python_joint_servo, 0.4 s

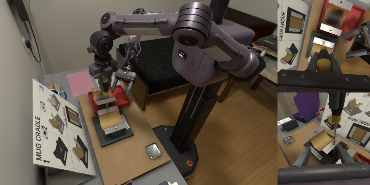R joints 54 79 -89 134 -3 -14 -115, 442 -99 169, 59 66 -47, 74 -67 0, 70. L joints 123 -10 -122 67 -66 44 -89, 525 -70 261, 0 0 -100, -97 -23 0, 29. Torso joints 782. Base. Camera 666 485 735, -37 -64 -67, -90 44 8
right.servo_j([0.937, 1.383, -1.545, 2.338, -0.046, -0.236, -2.007])
right.gripper.move(0.070)
left.servo_j([2.145, -0.177, -2.137, 1.177, -1.160, 0.770, -1.560])
left.gripper.move(0.029)
torso.move(0.782)
base.move(0.000, 0.000, 0.000)

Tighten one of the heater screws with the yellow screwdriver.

right.servo_j([0.935, 1.382, -1.546, 2.337, -0.043, -0.236, -2.010])
left.servo_j([2.098, -0.160, -2.068, 1.150, -1.249, 0.708, -0.674])
left.gripper.move(0.000)
